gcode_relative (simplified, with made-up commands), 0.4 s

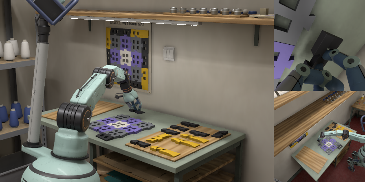R 695 318 56, 44 -4 -90, 89 -10 44, 22, tips 0 29 103, 13 6 148, -13 6 147. Base. Camera -1079 -1336 749, 71 66 -23, 68 -73 0

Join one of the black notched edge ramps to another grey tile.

G91 G1 X-2.2 Y18.1 Z-8.7 A-0.1 B-0.1 C-0.3 S7.5
